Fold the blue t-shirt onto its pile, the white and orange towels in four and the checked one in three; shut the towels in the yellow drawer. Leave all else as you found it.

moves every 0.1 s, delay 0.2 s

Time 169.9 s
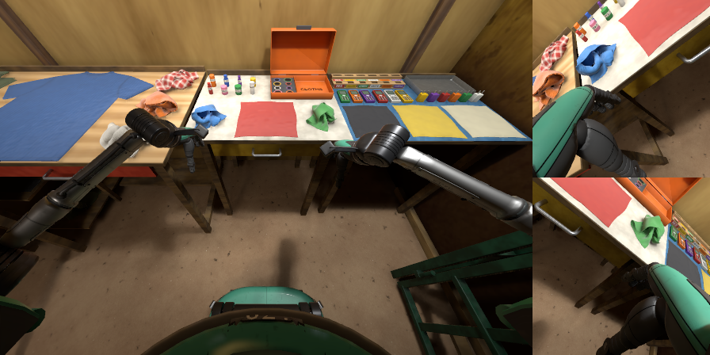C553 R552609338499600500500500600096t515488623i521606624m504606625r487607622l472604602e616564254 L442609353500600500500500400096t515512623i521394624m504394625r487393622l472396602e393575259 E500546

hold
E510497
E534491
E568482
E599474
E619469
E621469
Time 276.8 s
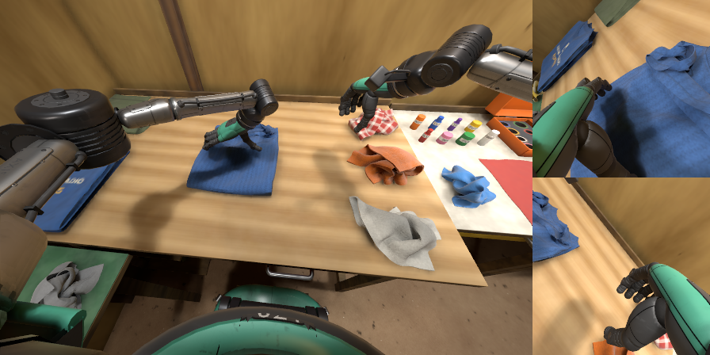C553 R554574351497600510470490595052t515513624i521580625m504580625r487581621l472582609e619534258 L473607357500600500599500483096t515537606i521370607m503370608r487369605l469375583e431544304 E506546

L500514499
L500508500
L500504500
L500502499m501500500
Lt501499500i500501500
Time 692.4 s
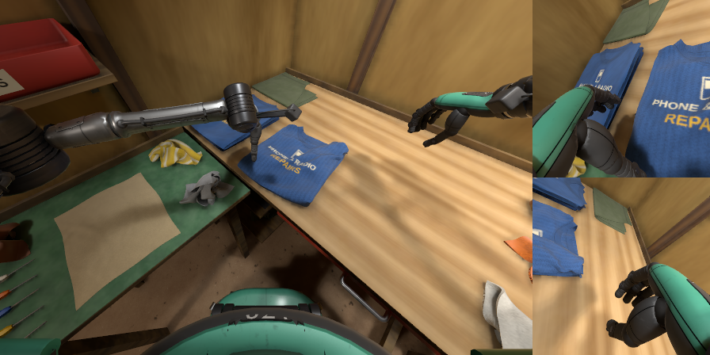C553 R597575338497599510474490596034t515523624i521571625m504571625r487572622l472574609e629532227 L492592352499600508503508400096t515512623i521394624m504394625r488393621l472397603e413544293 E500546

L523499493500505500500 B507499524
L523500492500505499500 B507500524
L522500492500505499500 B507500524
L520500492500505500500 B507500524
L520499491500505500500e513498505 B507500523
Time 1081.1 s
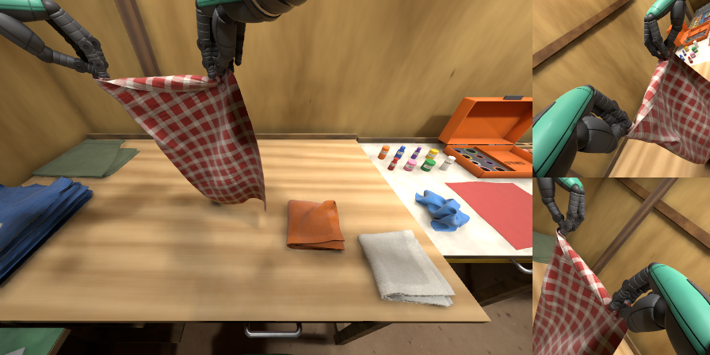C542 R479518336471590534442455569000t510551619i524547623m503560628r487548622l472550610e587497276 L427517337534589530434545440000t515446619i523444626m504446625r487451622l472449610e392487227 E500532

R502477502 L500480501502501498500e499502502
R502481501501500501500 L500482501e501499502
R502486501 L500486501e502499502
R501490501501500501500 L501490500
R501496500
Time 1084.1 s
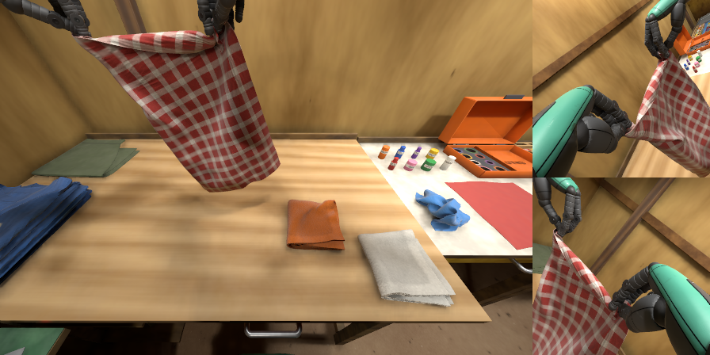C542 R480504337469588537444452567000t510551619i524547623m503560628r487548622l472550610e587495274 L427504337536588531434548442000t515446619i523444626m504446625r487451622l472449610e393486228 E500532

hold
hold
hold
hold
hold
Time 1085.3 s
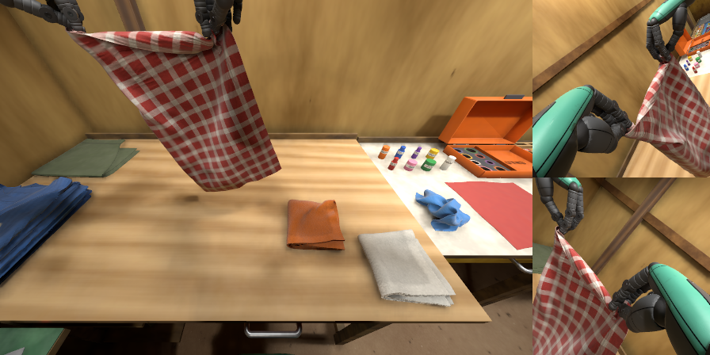C542 R479505336469588537444452567000t510551619i524547623m503560628r487548622l472550610e587495274 L427502336536588531434548442000t515446619i523444626m504446625r487451622l472449610e393486228 E500532

R495503491e499495496 L497486491
R495504491 L497487491
R495503490 L497486491
R496503491 L497486491
R496502492 L497487491
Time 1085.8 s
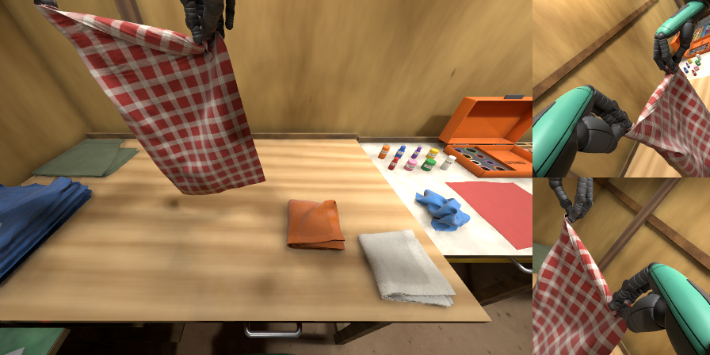C542 R477507331469588537444452567000t510551619i524547623m503560628r487548622l472550610e586493273 L425495331536588531434548442000t515446619i523444626m504446625r487451622l472449610e392486225 E500532

R496502492 L497489493
R497501494 L498492495
R498501497 L499494496
hold
hold
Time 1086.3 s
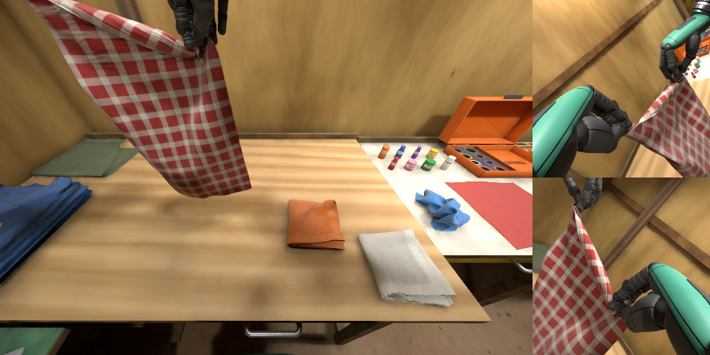C542 R475508327469588537444452567000t510551619i524547623m503560628r487548622l472550610e586492272 L424490328536588531434548442000t515446619i523444626m504446625r487451622l472449610e393485222 E500532

hold
hold
hold
hold
hold
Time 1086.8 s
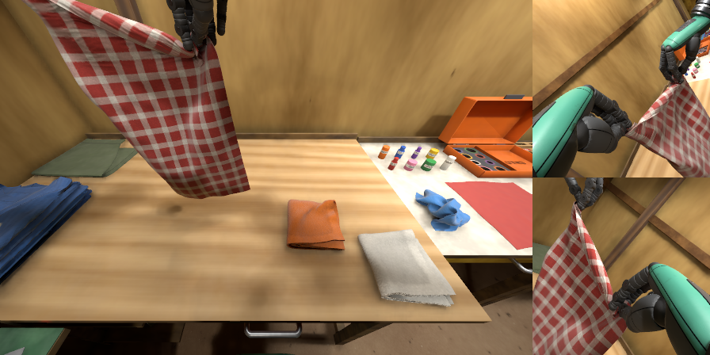C542 R474508327469588537444452567000t510551619i524547623m503560628r487548622l472550610e585492272 L423489327536588531434548442000t515446619i523444626m504446625r487451622l472449610e393485222 E500532

hold
R500500499
hold
hold
hold
hold
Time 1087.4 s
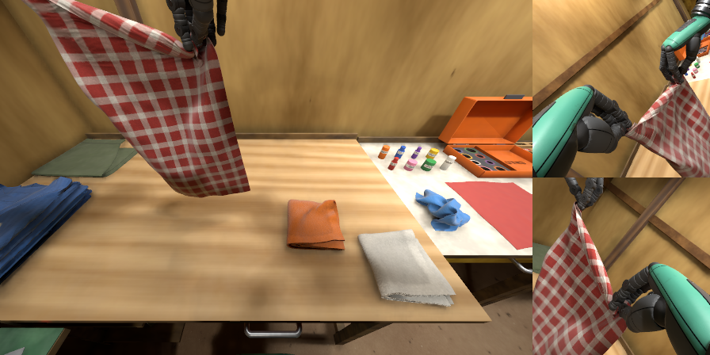C542 R474508327469588537444452567000t510551619i524547623m503560628r487548622l472550610e586492272 L423489327536588531434548442000t515446619i523444626m504446625r487451622l472449610e393485222 E500532

hold
hold
hold
hold
hold
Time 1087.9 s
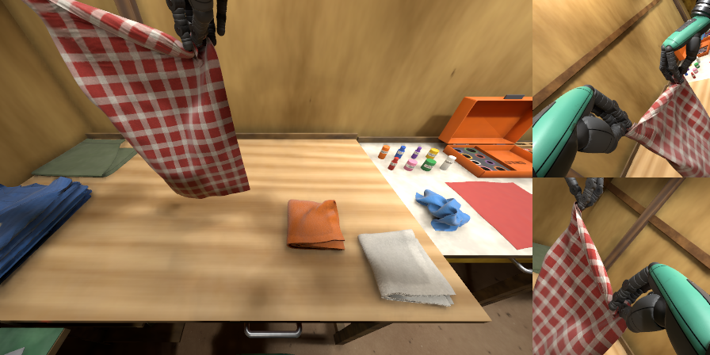C542 R474508327469588537444452567000t510551619i524547623m503560628r487548622l472550610e586492272 L423489327536588531434548442000t515446619i523444626m504446625r487451622l472449610e393485222 E500532

hold
hold
hold
hold
hold
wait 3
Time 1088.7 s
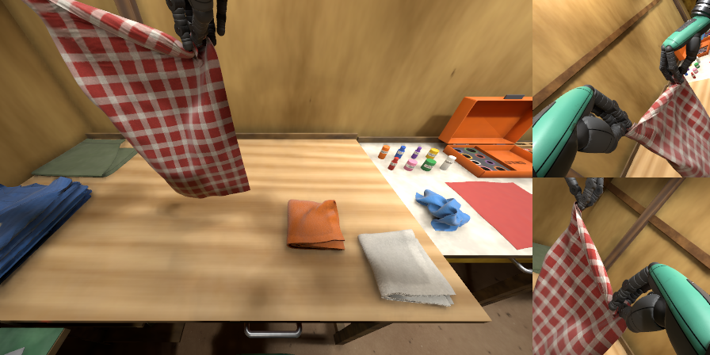C542 R474508327469588537444452567000t510551619i524547623m503560628r487548622l472550610e585492272 L423489327536588531434548442000t515446619i523444626m504446625r487451622l472449610e393485222 E500532

hold
hold
R501501502 L500500502
R501503505 L501502505
R502505509 L502505509
R503508513 L502508512
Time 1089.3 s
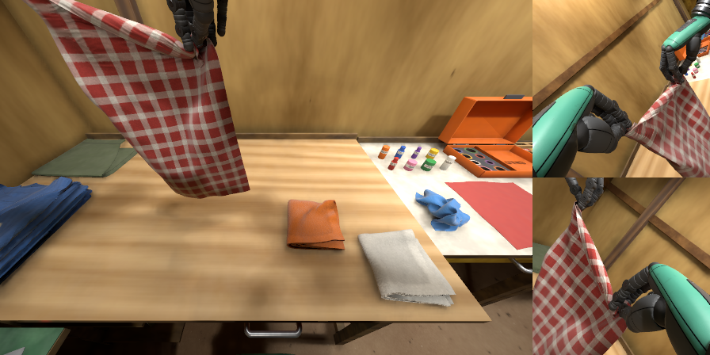C542 R474509328469588537444452567000t510551619i524547623m503560628r487548622l472550610e586492273 L424490328536588531434548442000t515446619i523444626m504446625r487451622l472449610e393485223 E500532

R504510516 L502510515
R504510517 L503511517
R504510517e500504504 L503510517
R504511517 L503510517
R503511516 L503510516
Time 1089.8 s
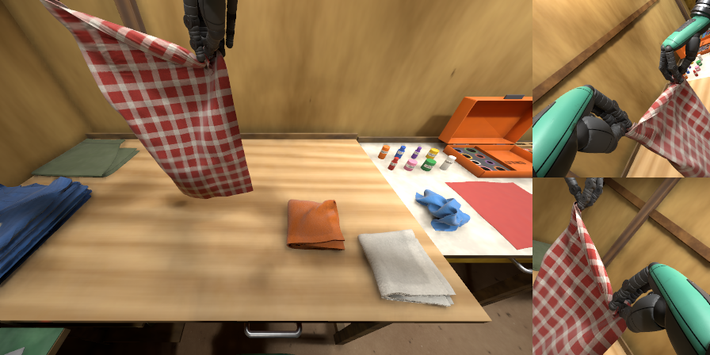C542 R476513335469588537443452567000t510551619i524547623m503560628r487548622l472550610e586496275 L425495335536588531434548442000t515446619i523444626m504446625r487451622l472449610e393485228 E500532

R503512517 L503511516
R503511517 L503510517
R504510517 L503511517
R504511516 L503511516
R504511516 L503510515
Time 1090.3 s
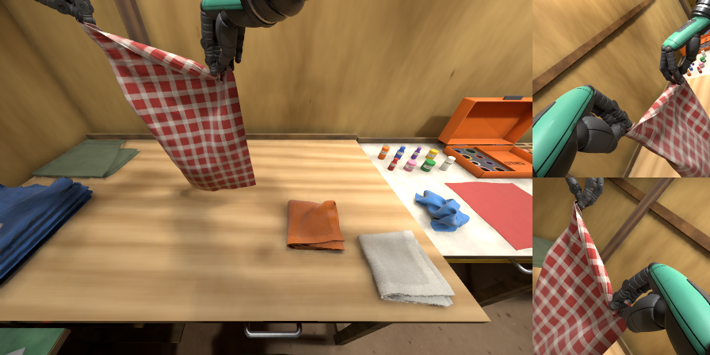C541 R478520345469588537443452567000t510551619i524547623m503560628r487548622l472550610e585499278 L427501345536588531434548442000t515446619i523444626m504446625r487451622l472449610e394486236 E500532

R503512514 L502511513
R503512512e498502502 L502512511
R502514508e499503502 L502514508
R502515504 L501515505
R501516500 L501515500
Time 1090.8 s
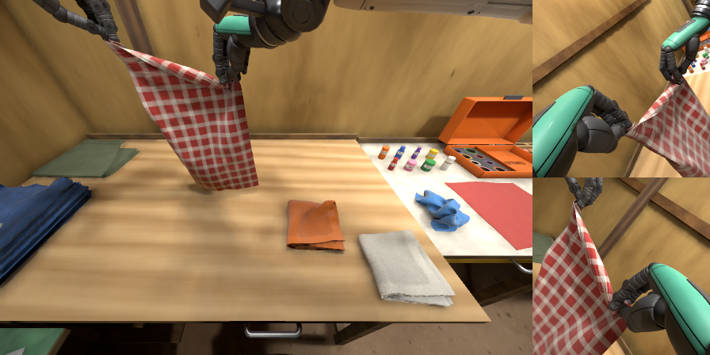C542 R479526352469588537444452567000t510551619i524547623m503560628r487548622l472550610e585503280 L428507352536588531434548442000t515446619i523444626m504446625r487451622l472449610e395487243 E500532

R501516497 L501517497
R501516494 L500517493
R500517492499501499500 L500516491
R500516489 L500515489
R500516488499500499500 L500515487499500501500
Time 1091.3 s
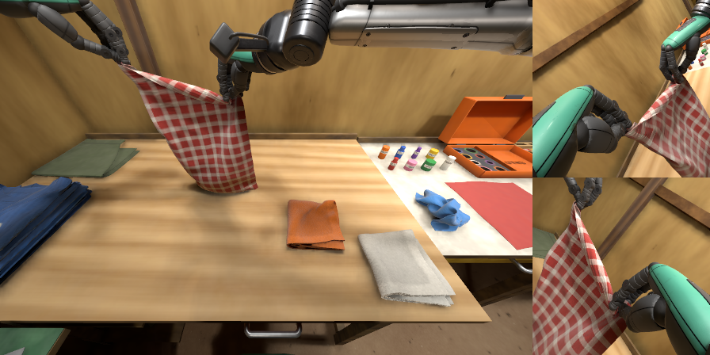C542 R480535351469588537444452567000t510551619i524547623m503560628r487548622l472550610e586506282 L428516351536588531434548442000t515446619i523444626m504446625r487451622l472449610e392490242 E500532

R500515487499500499500e503501499 L500515485
R500514486498500499500e503499498 L500514485499500501500
R500513485499500498500 L500513485499500501500
R500514485499500498500 L500513485499499502500
R500514485498500499500 L500513485
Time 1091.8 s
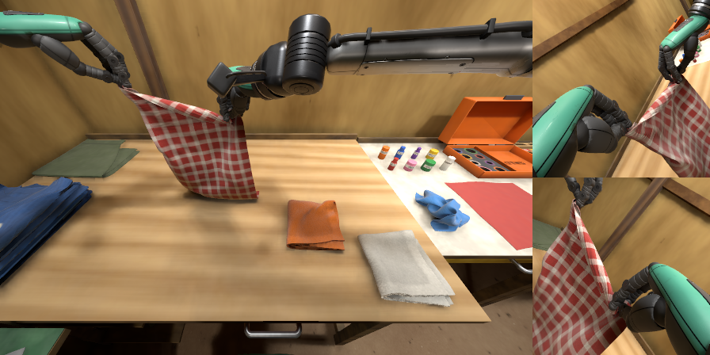C542 R480543344471589535443455569000t510551619i524547623m503560628r487548622l472550610e588508282 L428525344535589531434546441000t515446619i523444626m504446625r487451622l472449610e388492236 E500532

R500514485498500499500 L500513485499500501500
R500514485 L500513485498500501500
R500514485499500498500 L500513484
R500514485498500498500 L500514484499500501500
R499514485 L500514485499500501500
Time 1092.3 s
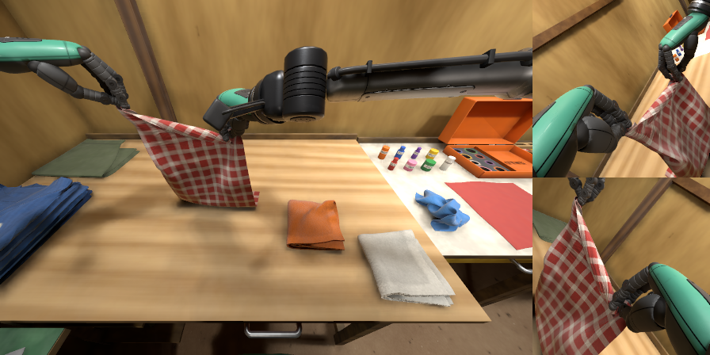C542 R480551336473590533442457570000t510551619i524548623m503560628r487548622l472550610e590510282 L428532336533590529433544440000t515446619i523444626m504446625r487451622l472449610e386494228 E500532

R499514485499500499500 L500513485499500501500
R500514485498500499500e501501500 L500513485499500501500
R500514485498500499500 L501513485498500501500
R500514485 L500513484498499502500
R500513486499500498500 L500513485
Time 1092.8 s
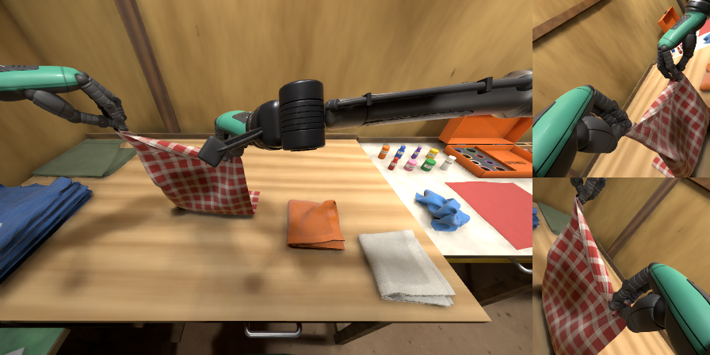C542 R479559328475592530441461571000t510551619i524548623m503560628r487548622l472550610e590512282 L428540328531591528433542439000t515446619i523444626m504446625r487451622l472449610e385495221 E500532

R500514485 L500514485
R499514485498500499500 L500514485499500501500
R500514485498500499500 L500513485
R500514485 L500513485499500501500
R500514485499500498500e497502503 L500513484499500501500
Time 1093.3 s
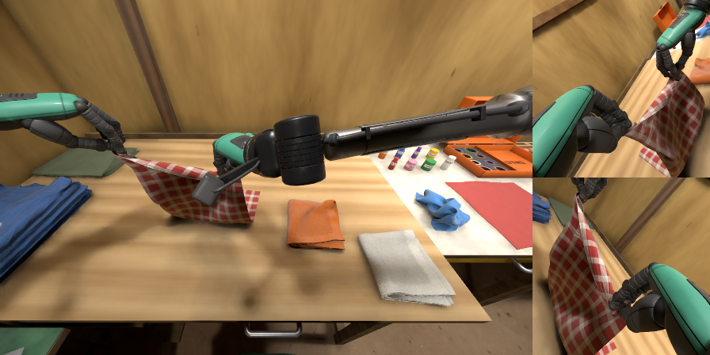C542 R479566320477593528440464572000t510551619i524548623m503560628r487548622l472550610e590514283 L428547320529592527433540437000t515446619i523444626m504446625r487451622l472449610e385496214 E500532

R500514485498500498500e496500502 L500513484499500502500e501501489
R500514485e497503503 L500513485499500502500
R500515485499500499500e497506504 L500515485498500501500
R500513486499500499500 L500513486
R500514486498500498500 L501513485499499501500
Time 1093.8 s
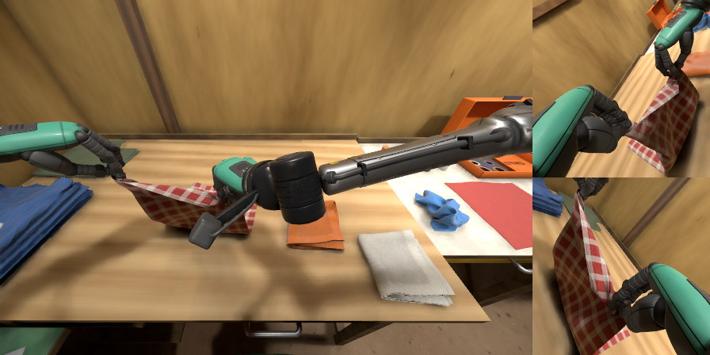C541 R479574312479594526440467572000t510551619i524548623m503560628r487548622l472550610e589517285 L428555312527593526432537436000t515446619i523444626m504446625r487451622l472449610e385497208 E500532

R499513485 L500512484499499501500
R500513486499500499500 L499512485499500501500
R500512488499500499500 L500511488499500501500
R500508491499500499500 L500508492
R500505494 L500505495
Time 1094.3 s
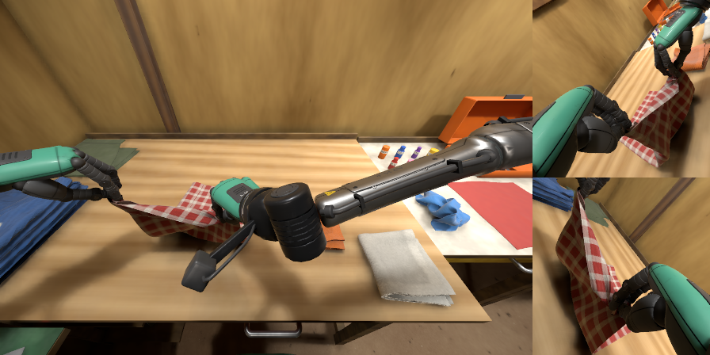C542 R479581304481595524439469573000t509551619i524548623m503560628r487548622l472550610e587519287 L428562304525594525432535435000t515446619i523444626m504446625r487451622l472449610e387497202 E500532

L500502497
hold
hold
hold
R500501500 L500502499499500501500
R501503499499500499500 L500504499
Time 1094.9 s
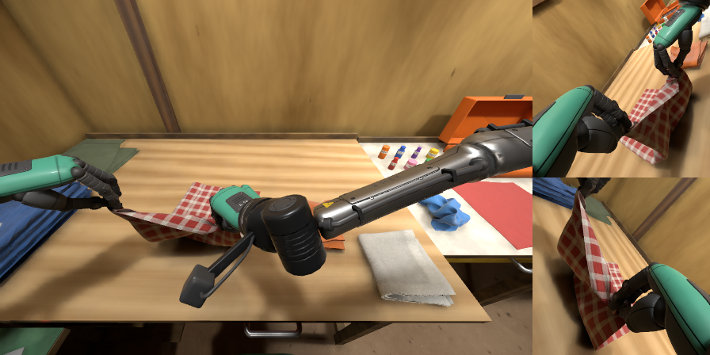C542 R479583302481596523439470573000t509551619i524548623m503560628r487548622l472550610e586521288 L428564302525594524432535435000t515446619i523444626m504446625r487451622l472449610e388498200 E500532

R501506499e499500501 L499508498498499501500
R501508499498500499500e498501501 L499512498498498502500
R501510498498500498500e498502502 L499515497498498502500
R501510497498500498500e497503502 L499516497498499502500
R501511497498500498500e496503502 L499517497497499503500
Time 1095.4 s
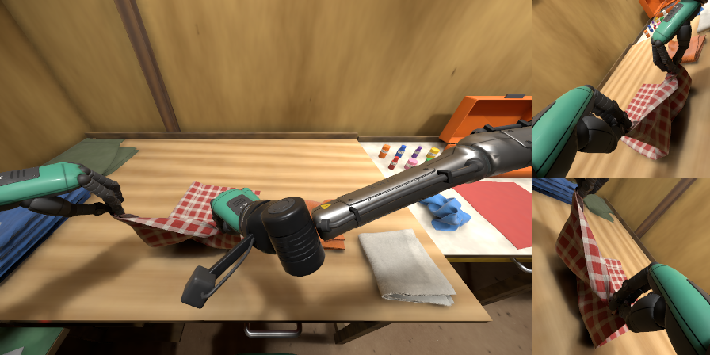C542 R480585302482596521438473574000t509551619i524548623m503560628r487548622l472550610e585521288 L428568301522595522433531433000t515445619i523444626m504446625r487451622l472449610e388496201 E500532

R501511498498500498500e496503502 L499517497497498503500
R501512499498500498500e495503502 L499517497497498503500
R501511498498501498500 L498517497497498503500
R501510498498500498500 L498516497497498503500
R502512497498500498500 L499517496497498503500
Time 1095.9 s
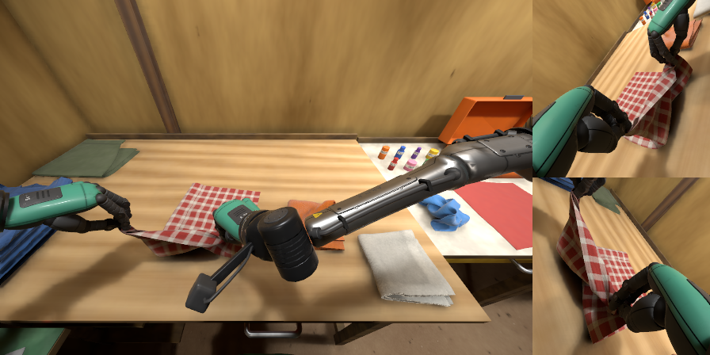C541 R480592301486598517437478575000t509551619i524548623m503560628r487548622l472550610e583524289 L427579300517597517434524429000t515445618i523446625m504446625r487451622l472449610e387496205 E500532

R502511498498500498500 L499517496498498503500
R501511498498500498500 L499516497498498502500
R501510498498500498500 L498515497498499502500
R501509498498500499500 L498513497498499502500
R501506499 L499510498498499502500
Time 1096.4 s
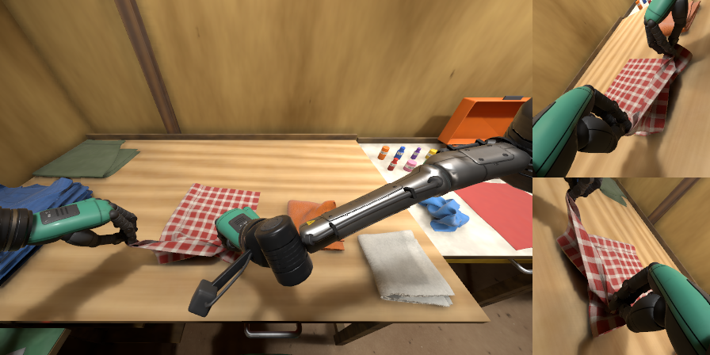C541 R481599299489599513437483575000t509551619i524548623m503560628r487548622l472550610e581526291 L426588298512598513435518426000t515445618i523446625m504446625r487451622l472449610e386495210 E500532

R501504499499501499500 L500506499
hold
L499500500
hold
hold
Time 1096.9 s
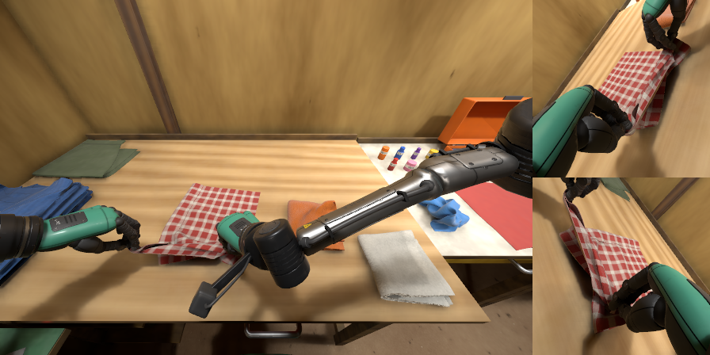C541 R481601299491599511437485576000t509552619i524548623m503560628r487548622l472550610e581528291 L426592298510599511436515425000t515445618i523446625m504446625r487451622l472449610e385496214 E500532

Rt509520489 L499499500499499501500t504484491i497518492
R501499500t508509495i496495497m501491495r500506500l499505501 Lt503495497i498510495m500503498r500495501l499495500
R502498501499500499500t506488503i497511501m501503497r500514501l498513501 L499498500499499501500t501516504i500493500m500491500r500489500l498486501
R503497501498500498500t506472505i498521502m501510497r500522500l499520500 L498498500498499502500t503526506i501486501m501485500r500479500l499481500
R503496500498500498500t508468506m501511498r501517500l501519499 L497498500498499502500t501535507i499487500r500482500l501485500
R502496500498500498500t509469504i498522501m500509498r501512498l502511499 L498498500498499502500t499533504i499488499m501485500r500489500l501492499
